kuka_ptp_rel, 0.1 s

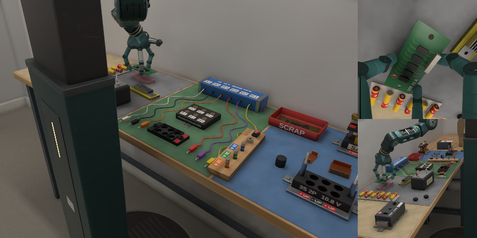R joints -65 20 63 -38 -67 -107, 319 373 854, 0 0 -100, -100 -6 0, 73, tips 0 -47 152, 38 22 152, -37 22 152. Torso joints 825. Base. Camera -336 -618 1272, 58 65 -49, 75 -66 2

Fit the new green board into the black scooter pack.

PTP_REL {A1 -0.82, A2 -1.86, A3 6.76, A4 2.03, A5 -2.21, A6 -5.12}
GRIP(57.4)
